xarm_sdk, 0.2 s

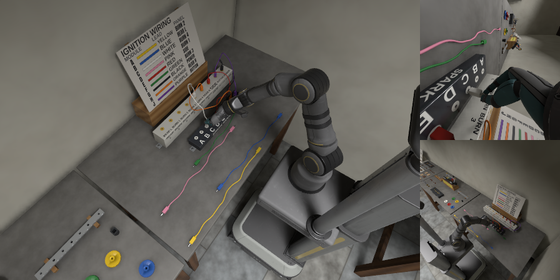R 540 20 941, 70 2 -72, 0 100 2, 0, tips 13 31 104, 14 44 106, 6 37 60. Base. Camera 136 560 1873, 31 -43 -85, -81 -59 1
arm.set_servo_cartesian([539.9, 20.2, 941.1, 178.5, 44.1, 179.2])
arm.set_gripper_position(0)
arm.move_thumb(13.0, 30.6, 104.3)
arm.move_index(14.3, 44.2, 105.7)
arm.move_middle(5.5, 36.7, 59.5)
base.move(0.0, 0.0, 0.0)

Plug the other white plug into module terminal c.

arm.set_servo_cartesian([540.1, 19.8, 934.0, 178.6, 44.0, 179.2])
arm.move_thumb(14.7, 46.5, 98.3)
arm.move_index(17.3, 26.2, 97.7)
arm.move_middle(5.5, 36.7, 57.2)
base.move(-0.1, -0.2, 0.0)
